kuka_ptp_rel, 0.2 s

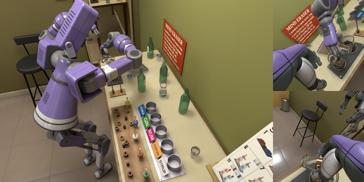R joints 117 11 -85 92 104 -61 -9, 409 155 162, -16 -2 -99, 0 100 -2, 34, tips 17 21 124, 21 70 126, 4 70 126, -12 68 121. L joints 89 78 -31 109 109 -87 -20, 430 311 271, 0 0 -100, -61 79 0, 40, tips 15 -19 125, 24 -74 125, 6 -75 125, -10 -40 66. Torso joints 417. Base. Camera -255 -922 956, 49 54 -69, 71 -70 -4

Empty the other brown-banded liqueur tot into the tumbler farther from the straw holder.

R: PTP_REL {A1 2.96, A2 7.76, A3 -0.80, A4 10.11, A5 -2.21, A6 -0.30, A7 7.49}
R: GRIP(19.3)
L: PTP_REL {A1 -0.40, A2 0.20, A3 -0.08, A4 -0.06, A5 0.07, A6 0.32, A7 -0.31}
L: GRIP(40.6)
SET_torso({t1 1.2})
